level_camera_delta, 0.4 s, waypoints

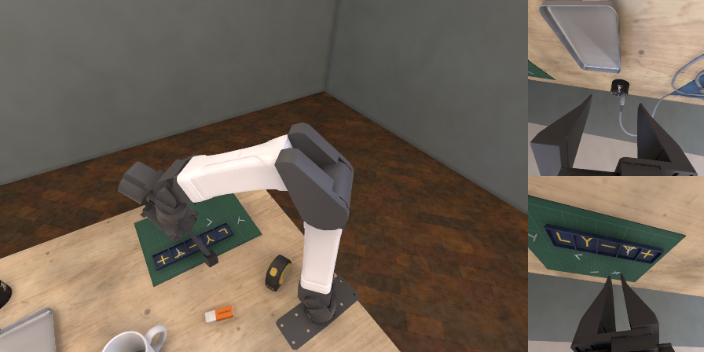R -197 570 414, -31 85 42, -59 17 -79, 16. L -531 523 121, -22 73 65, -94 2 -35, 75. Camera 652, 0 67 74, 100 0 0

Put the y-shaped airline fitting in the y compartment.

R472539499488525515500
